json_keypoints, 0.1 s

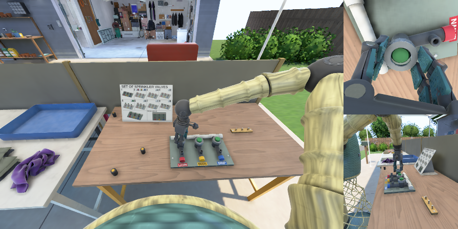R 565 -60 98, 0 0 -100, -88 48 0, 51. Base. Head 0 41. Camera 135 -1 666, 76 -1 -65, -1 -100 0
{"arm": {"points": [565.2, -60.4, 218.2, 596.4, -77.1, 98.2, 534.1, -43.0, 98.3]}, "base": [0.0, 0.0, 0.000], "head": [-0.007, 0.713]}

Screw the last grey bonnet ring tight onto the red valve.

{"arm": {"points": [565.3, -60.7, 213.1, 594.0, -75.9, 93.1, 536.7, -44.6, 93.2]}, "base": [0.1, 0.0, 0.000]}
